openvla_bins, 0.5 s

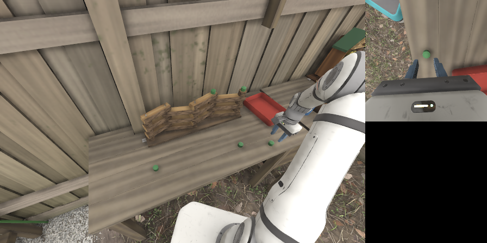R 482 74 788, 0 67 75, -37 -69 62, 40. Base. Head 16 48. Camera 713, 0 -67 -74

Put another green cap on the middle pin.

127 152 155 128 128 128 93 128 128 128 128 128
